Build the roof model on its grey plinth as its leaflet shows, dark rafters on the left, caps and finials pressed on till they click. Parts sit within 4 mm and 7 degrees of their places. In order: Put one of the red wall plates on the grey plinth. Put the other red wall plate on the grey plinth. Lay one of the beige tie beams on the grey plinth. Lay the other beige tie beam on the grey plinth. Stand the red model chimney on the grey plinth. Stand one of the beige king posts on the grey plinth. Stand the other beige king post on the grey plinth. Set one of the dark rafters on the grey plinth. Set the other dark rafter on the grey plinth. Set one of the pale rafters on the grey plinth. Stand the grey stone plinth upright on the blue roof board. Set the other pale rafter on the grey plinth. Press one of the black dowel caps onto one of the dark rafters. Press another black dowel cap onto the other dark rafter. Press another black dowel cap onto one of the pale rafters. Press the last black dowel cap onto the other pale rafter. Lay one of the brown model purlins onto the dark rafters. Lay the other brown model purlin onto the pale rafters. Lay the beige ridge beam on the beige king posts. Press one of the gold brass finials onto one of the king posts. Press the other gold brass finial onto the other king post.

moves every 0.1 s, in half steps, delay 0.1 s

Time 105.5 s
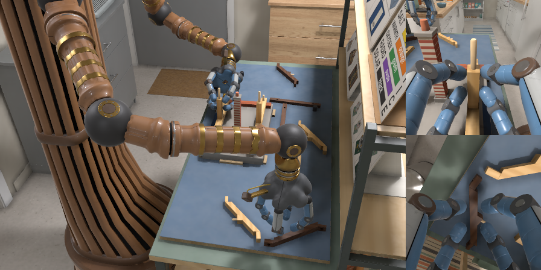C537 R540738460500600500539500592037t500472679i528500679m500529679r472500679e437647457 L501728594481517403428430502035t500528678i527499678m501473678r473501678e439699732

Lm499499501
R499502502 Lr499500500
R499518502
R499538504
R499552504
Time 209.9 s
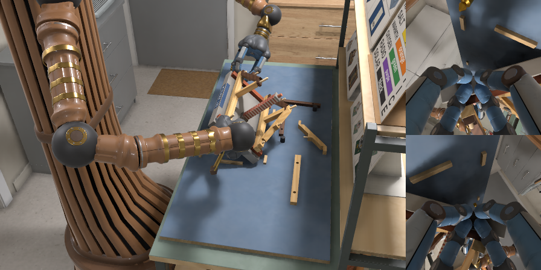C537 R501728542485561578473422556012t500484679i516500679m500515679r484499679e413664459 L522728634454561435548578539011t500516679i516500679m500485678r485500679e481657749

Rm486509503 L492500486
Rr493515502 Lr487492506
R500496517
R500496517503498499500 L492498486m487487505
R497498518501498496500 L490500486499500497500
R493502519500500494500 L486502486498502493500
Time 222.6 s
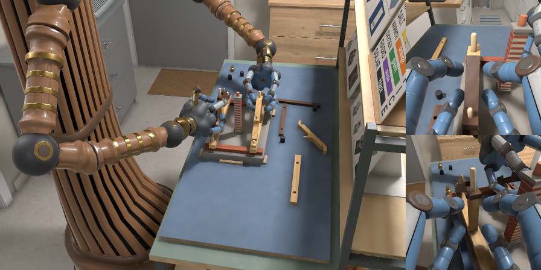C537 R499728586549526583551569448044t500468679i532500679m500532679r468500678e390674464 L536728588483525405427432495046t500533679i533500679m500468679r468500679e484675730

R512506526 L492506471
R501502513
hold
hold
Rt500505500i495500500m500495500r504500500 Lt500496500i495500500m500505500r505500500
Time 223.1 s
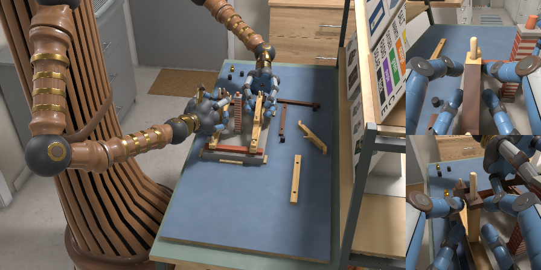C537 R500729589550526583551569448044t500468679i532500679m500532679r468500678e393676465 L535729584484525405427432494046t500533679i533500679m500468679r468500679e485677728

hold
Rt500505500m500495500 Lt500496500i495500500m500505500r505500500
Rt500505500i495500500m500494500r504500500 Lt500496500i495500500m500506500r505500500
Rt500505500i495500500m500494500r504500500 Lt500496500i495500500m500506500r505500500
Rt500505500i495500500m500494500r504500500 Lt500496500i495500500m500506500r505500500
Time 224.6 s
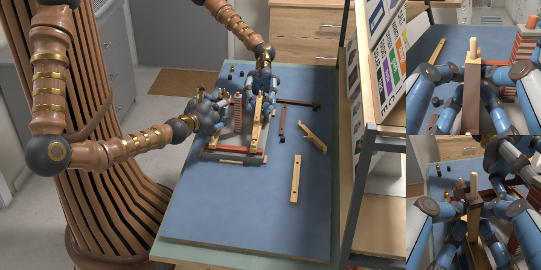C537 R500729589550526583551569448024t500477679i521503678m503520678r478498678e393676465 L535729584484525405427432494025t500524678i522499678m502479678r478502678e485677728

R498498499500492500500 L499498502500502500500
R501498498500488500500i494493497m494494497r505504497 L500498500500506500500i494505497r507496496
R503498499500482500500 L500498500500508500500
R503500499500476500500 L500498500500508500500
R503498499500476500500m494494497r505505497e543498499 L500498500501508498500
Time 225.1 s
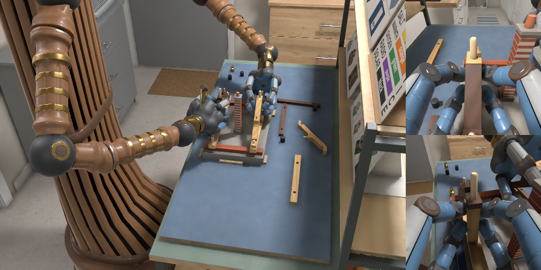C537 R500729589537526589558569456024t500477679i521502678m502521678r478498677e398676465 L536729584479525406427432498025t500524678i522499678m502479678r478502678e487676726

R503498499500478500500 L499498502501508498500i494505497m495507496r508495496
R503498499500478500500 L497498501500508500500
R502498501500484500500
R500500500t500507496m493494497r506506497
Rt500504499i497496499m497497499r503503499 Lt500498499i497503499m497504499r504497499
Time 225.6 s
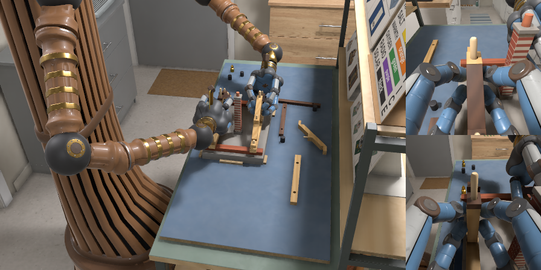C537 R501729589523526594564569465024t500477679i521502678m502521678r477498677e405675465 L536729584475526407427432501025t500524678i522499678m501479678r478502678e490675725

Rt500500501i499500500m501500500r500500501 Lt500501500i499500500m500500501r501500500
Rt500499500i501500500m500501500r499500500 Li501500500m500499500r499500500
Rt500498500i502500500m499502500r498500500 Lt500502500i502500500m500498500r498500500
Rt500498499i502499499m499502499r497501499 Lt500502500i502501499m499498499r497499499
Rt500497500i503499500m499503500r497501500 Lt500503500i503501500m499497500
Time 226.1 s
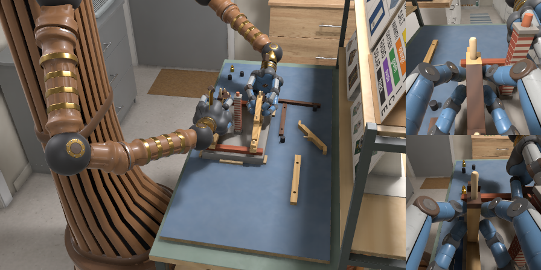C537 R501729589523526594564569465028t500475680i523503678m503522678r476498678e405675465 L536729584475526407427432501029t500526678i524498678m502477679r476502679e490675725

Rt500496499i504499500m499504500r496501500 Lr498499500
Rr497500500
Rm500503500r499500500 Lt500499500r499500500
Ri501499500m499502500 Lt500499500i502500500m500497500r498500500
Ri501498500m499502500r500501501 Lt500500501i502501500m499497500r498499500
Lr498499501
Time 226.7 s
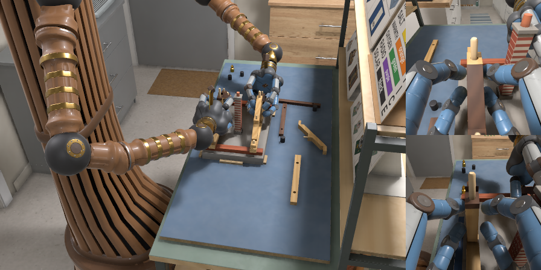C537 R501729589523526594564569465037t500471679i527501678m501527678r472499678e405675465 L536729584475526407427432501035t500528678i527499678m501473679r473501678e490675725

Lt500501500
Ri501500501m499501501r500501501 Li501500501
Ri501500501
R497498501500502500500
R494496500500506500500
R492496499501512498500
R493498502501518498500
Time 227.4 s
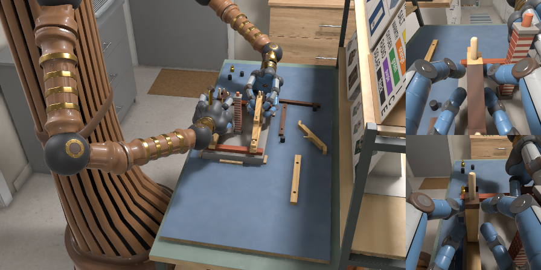C537 R501729589527526593563569463039t500471679i529500679m500529679r472500679e402675465 L536729584475526407427432501037t500528679i529500679m500472679r471501679e490675725

R495500502500518500500
R495500502500516500500
R496498500500510500500
hold
hold
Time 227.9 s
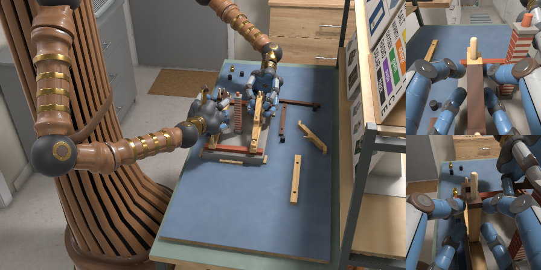C537 R500729589538525589558569456039t500471679i529500679m500529679r472500679e396676465 L535729584475526407427432501037t500528679i529500679m500472679r471501679e490675725

hold
Rt500504501i494500500m500494500r506500500
hold
Rt500505500i494500500m500494500r506500500
Rt500506499i494500499m500499499r502500499
Rt500504498i495499497m500495497r505500497
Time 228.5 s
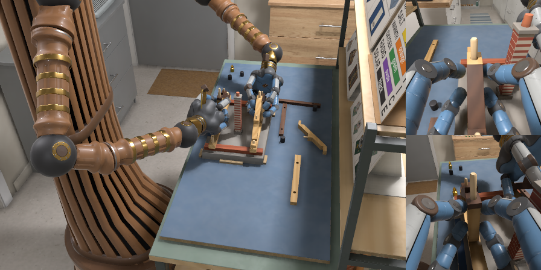C537 R500729589538525589558569456031t500475680i524501680m500525680r476500680e396676465 L536729584475526407427432501037t500528679i529500679m500472679r471501679e490675725

Rt500505497i491499495m499490495r510501495
Rt500505497i490498495m499489495r510501495
hold
Ri492498496m498492497
Rt500505497m497493497r507503497
hold
R498500499
R500500500500498500500i493496497m496493497r508504497
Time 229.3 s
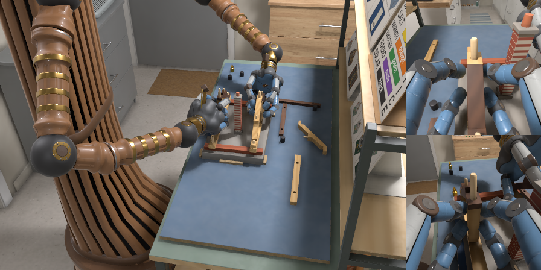C537 R500729589538525589558569456026t500476678i522502678m502522678r478498678e396676465 L536729584475526407427432501037t500528679i529500679m500472679r471501679e490675725

R500500500498494499500
R500500500498492499500
R500500500500490500500i492495496
R500500500500488500500
R500500500500490500500m495494497r507506496
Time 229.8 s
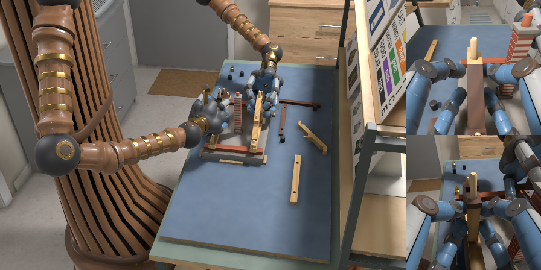C537 R500729589532526591561568459026t500476678i522501679m502522678r479498679e400675465 L536729584475526407427432501037t500528679i529500679m500472679r471501679e490675725

R500500500500494500500
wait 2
Rt500503499i496497498m497497499r504503498
Rt500499500i500500501m500499500r500500501
Ri501500500m500501500r499500500
Rt500498500i502500500m500502500r498501500
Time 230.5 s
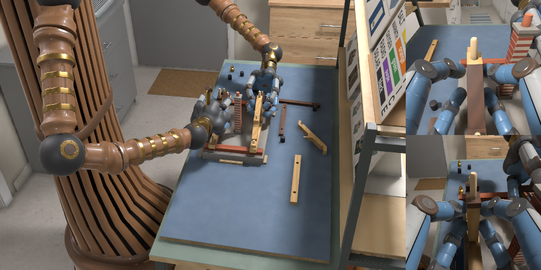C537 R500729589529526592562568462028t500475679i523502679m503522678r478497679e402675465 L536729584475526407427432501037t500528679i529500679m500472679r471501679e490675725

Rt500498499i502500499m499503499r497501499
Rt500497500i503499500m499503500r497501500
Ri503499500m499503500r497501500
Rt500499500
Ri502500500m499503500r497501500
Ri502500500
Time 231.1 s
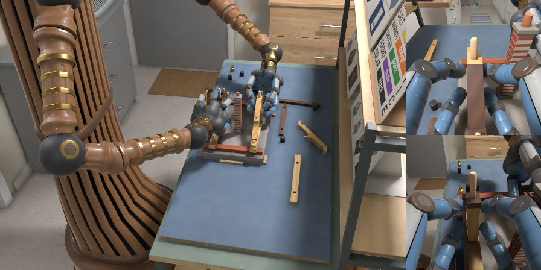C537 R500729589529526592562568461036t500472678i528501679m501527678r472499678e402675465 L536729584475526407427432501037t500528679i529500679m500472679r471501679e490675725

Rr498501500
Rt500499501i501499500m499501501
Rm499501501
Rt500504500i495499500m499496500r504501500
Rt500505500i495500500m500495500
Rt500505500i495500500m500495500
Rt500499500i498500500m500495500r504500500
Rt500502499i497500498m500497498r502500499
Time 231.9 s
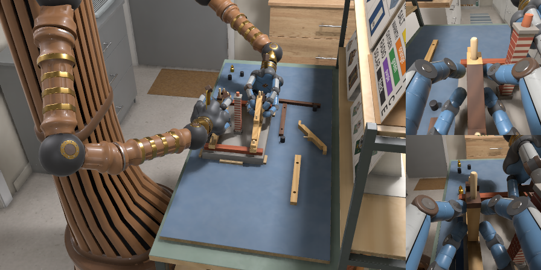C537 R500729589529526592562568461030t500475679i525500679m500524679r475500679e402675465 L536729584475526407427432501037t500528679i529500679m500472679r471501679e490675725

Rt500505497i492500496m499494496r507500497
Rt500507497i491500496m499493496r508501496
R498498499500496500500i492499496r508501496
R498498499500492500500i494497497e519496501
R501498498500490500500r506502497e523496500
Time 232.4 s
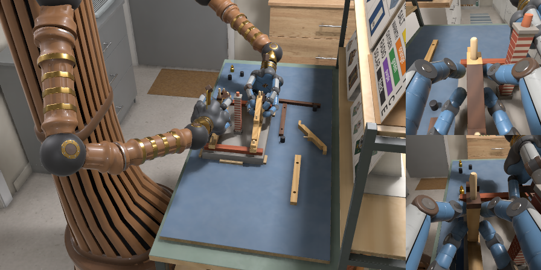C537 R500729589526526593563568463027t500477678i522502678m501523678r477499678e403675465 L536729584475526407427432501037t500528679i529500679m500472679r471501679e490675725

R501500498500490500500i494496497m498494497e523498502
R498500499500492500500e516500502
Re510500502
hold
Ri494495497m497495497r505504497
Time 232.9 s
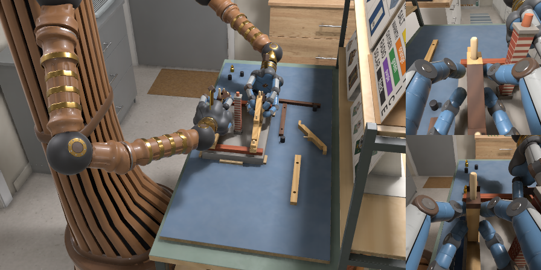C537 R500729589521526594565568467026t500476678i522501678m501522677r477498677e406675465 L536729584475526407427432501037t500528679i529500679m500472679r471501679e490675725

hold
hold
R498498499t500503499i497497499m498497499r503502499
Rt500499500i500501500m500500501r500500501
Ri501500500m500501500r499500500
Rt500498500i502500500m500502500r498500500
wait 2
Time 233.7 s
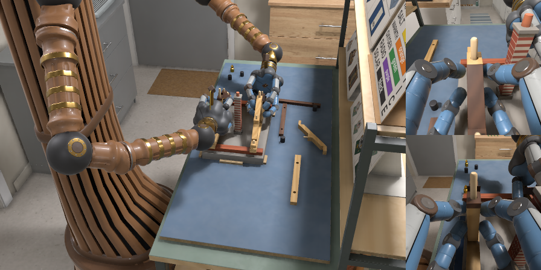C537 R500729589521526594565568467030t500474679i524502678m502524678r476498678e406674465 L536729584475526407427432501037t500528679i529500679m500472679r471501679e490675725

hold
hold
Rt500498500i502499500m500502500r498500500 L497498501498502499500t500502500i502500500m500497500r498499500
hold
R498498499500502500500 L499498504
R497498497i503500500m499502500r498501500 L500498506500498500500r499500500
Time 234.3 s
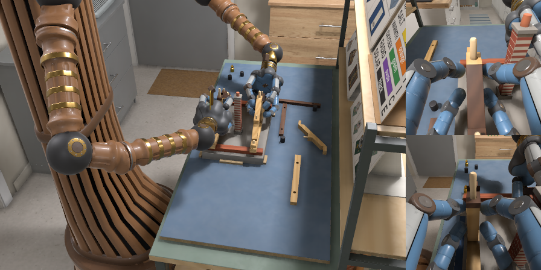C537 R500729588521526594565568466035t500472679i526501678m501526678r473498678e406674465 L535729584474526407427432502042t500530679i530500679m500469679r470500679e490675725

R495496492500502500500t500499500i503499500m499502500 L500496511
R492494486500504500500m499502501r498502501 L500494517498496499500
R491492479500506500500m499502501 L502490524498496499500e491496518
R488490474i501500501 L504488529500496500500e492490521
R489486468501504498500 L504484534500496500500e492488522
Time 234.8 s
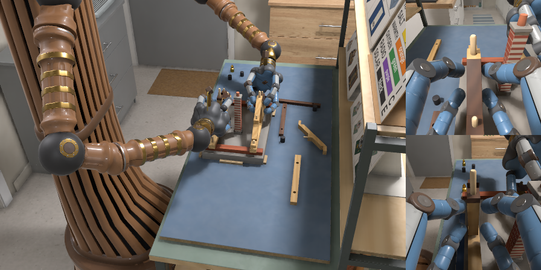C537 R499728584525526593563569464038t500471679i529500678m500529679r471500679e401673463 L537728589478526406427432499042t500530679i531500679m500469679r469500679e487674729

R487482465501504498500 L505484538
R484478462500504500500 L506478541
R483474460 L507474543
R485470460 L508470541
R488470463e483474483 L507470537
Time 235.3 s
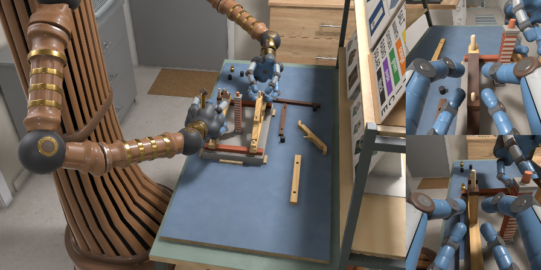C537 R496722573528526593563568462038t500471679i529500679m500529679r471500679e391667459 L539722601479525406427432498042t500530679i531500679m500469679r469500679e483670737

R493480480 L502480522
hold
hold
hold
R496480482 L501478515e505484510
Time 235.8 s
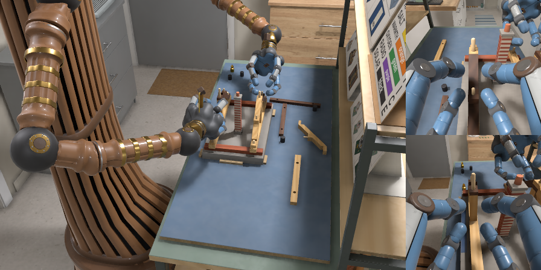C537 R495719570527526593563568463038t500471679i529500679m500529679r471500679e390665457 L540719603479525406427432498042t500530679i531500679m500469679r469500679e483669739

R503462463496500499500i499500500m500499500r501500500 L504458534501500496500e503468527
R542452469484498498500t500501500 L505448560512504485500e504436546
R584450487470494495500 L503450578522508474500e507406560
R614460502458490493500e662400471 L504462585530512464500e514384561
R625474513452490493500e666418496 L502476580536516460500
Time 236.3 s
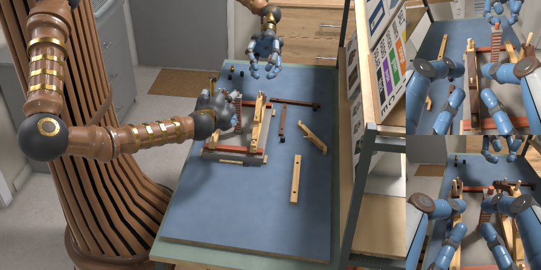C537 R507709564525540588566560454037t500472679i529500679m500528679r472500679e401651450 L541709617480539410418444493042t500530679i531500679m500469679r469500679e483655749

R621482518450488492500e662434518 L497484571538520461500
R616486516448486491500e657448537 L493488564537522463500
R612492514447484493500e651464554 L492490557537524465500
R612502514446484495500e647484574 L493490553538526467500
R610516515446482497500e641502591 L496490552539528470500
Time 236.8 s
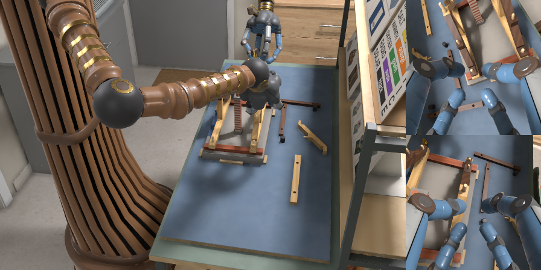C537 R540708568517575564577531444036t500472679i529500679m500528679r472500679e444635456 L540707636485573434402479498042t500530679i531500679m500469679r469500679e488622759

R603534515447480499500e631520607 L497492552538528472500
R593552514448480502500e617528616 L496494552540530474500
R579572512450480503500e605532625 L494494555541532477500
R565592509450480503500e591536632 L493494559543532478500
R554604510454480504500e577542638 L492494561542534479500
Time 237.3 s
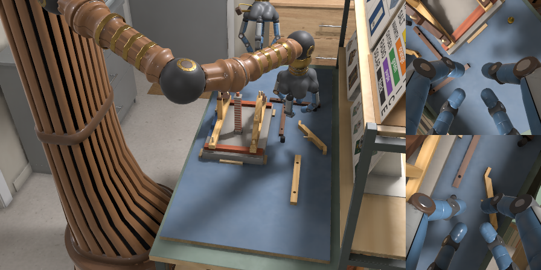C537 R568724571505597522588506453036t500472679i529500679m500528679r472500679e481641492 L540707655494596472403501525042t500530679i531500679m500469679r469500679e496587751

R548606509459482506500 L491496563542534484500
R536588507471486504500 L493498557536526490500e519468471
R525562503482492502500 L496496545526518495500e506502496
R510534497 L495498526514510497500e503518503
L495498507e504514500
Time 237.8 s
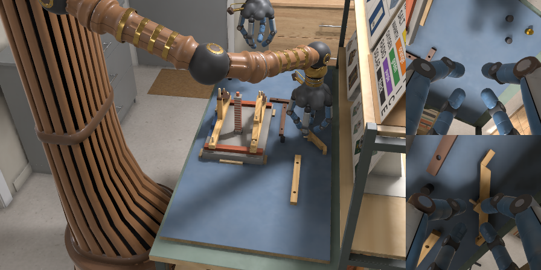C537 R577744573499600501593502463036t500472679i529500679m500528679r472500679e492646517 L540707670500600499411501546042t500530679i531500679m500469679r469500679e498579747

R496502494497500497500 L494498498
L495498496502500501500
hold
R509512504
R524528509
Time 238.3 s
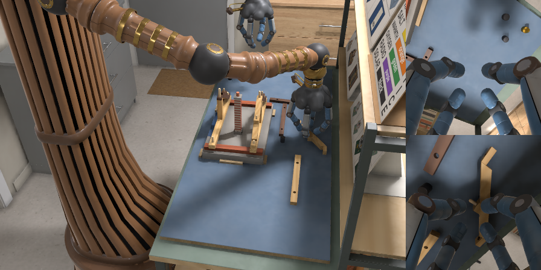C537 R578746573500600500593500463036t500472679i529500679m500528679r472500679e493646518 L539707669500600500412500547042t500530679i531500679m500469679r469500679e498579747

R522538510
R509540504
R493528497
R480508490501500498500
R473500486
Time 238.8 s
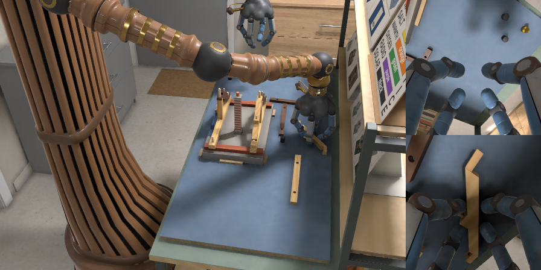C537 R580754574500600500593500463036t500472679i529501679m500528679r472500679e493650524 L539707670500600500411500547042t500530679i531500679m500469679r469500679e498579747

R471500485
R472500489e494500483
R476500491
R485496494i499498500
R494492498
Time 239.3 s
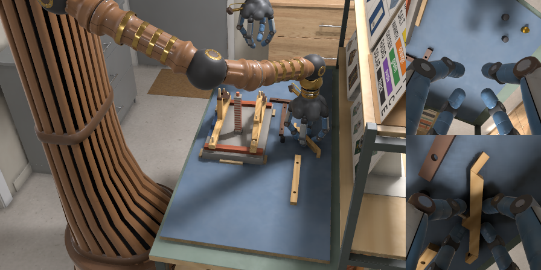C537 R575754571500600500593500463037t500472679i529501679m500528679r472500679e490651517 L539707670500600500411500547042t500530679i531500679m500469679r469500679e498579747

R498490499
hold
Ri500501500
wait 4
R497496497
hold
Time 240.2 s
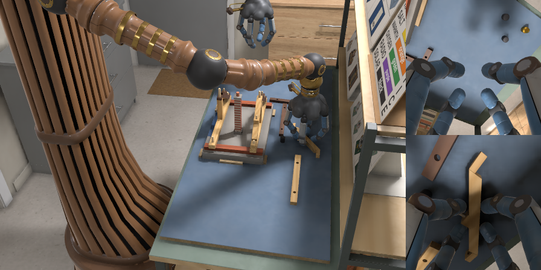C537 R575753571500600500593500463037t500472679i528500679m500528679r472500679e490650517 L539707670500600500411500547042t500530679i531500679m500469679r469500679e498579747

hold
R489476496 L507506475500506500500i498500500m500501500r501500500
R481450489 L517514449500514500500t500499500i496500499m500503499r503500499
R466428472500494500500e489468443 L526520418500524500500t500492497i487500494m500512495r512500495
R448420457500488500500e480462422 L534526397501532498500t500498500i496500499m500503499r503500499
